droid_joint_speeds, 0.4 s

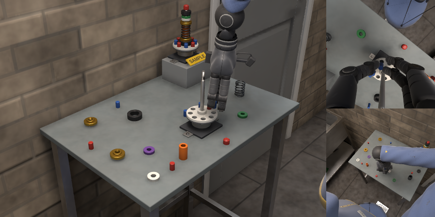R joints 119 19 -107 131 -70 11 82, 535 17 95, 10 -3 -99, -47 88 -7, 10, tips 0 -14 175, 15 22 178, -15 15 175. Torso joints 592. Camera -57 929 686, 58 -65 -50, -75 -66 -1

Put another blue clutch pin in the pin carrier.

[-0.01, -0.01, 0.00, 0.00, 0.00, -0.01, 0.00, 1.00, 0.000, 0.000, 0.000, 0.000, 0.000, 0.000, 0.000, 0.000, 0.000, 0.000]
